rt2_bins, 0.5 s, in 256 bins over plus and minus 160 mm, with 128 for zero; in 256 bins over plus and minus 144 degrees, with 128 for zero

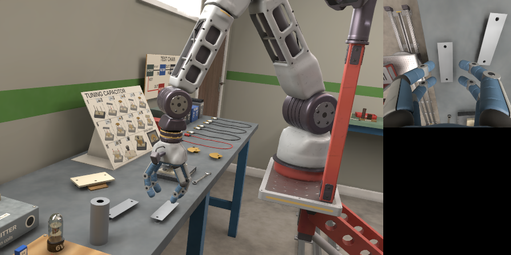R 585 284 62, 1 0 -100, 100 -5 1, 46, tips 19 -31 146, 18 31 147, -18 31 146, -18 -31 146. Base. Camera 281 1070 442, 29 -93 -22, -94 -32 9

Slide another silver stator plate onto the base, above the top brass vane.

0 126 134 126 128 128 128 161 128 128 128 128 128 128 128 128 128 128 128 128 128 128 128
